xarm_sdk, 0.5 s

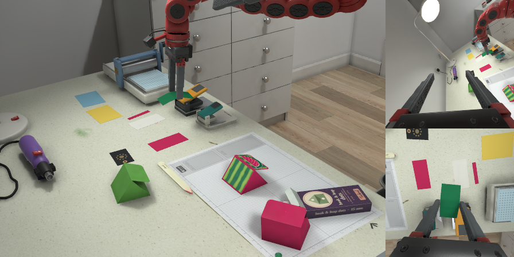R 591 -448 94, 9 -2 -100, -16 -99 0, 50. L 766 -25 466, 23 -90 -36, -84 0 -54, 80. Camera 1177 622 637, -45 -75 -48, -85 53 -4
right.set_servo_cartesian([591.1, -447.8, 93.6, 179.8, -5.3, -9.2])
right.set_gripper_position(530)
left.set_servo_cartesian([766.1, -25.0, 465.9, -124.1, -49.4, -138.3])
left.set_gripper_position(850)

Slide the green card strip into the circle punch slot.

right.set_servo_cartesian([547.1, -464.6, 95.9, 180.0, -5.0, -9.3])
right.set_gripper_position(499)
left.set_servo_cartesian([766.2, -25.1, 465.9, -124.1, -49.4, -138.3])
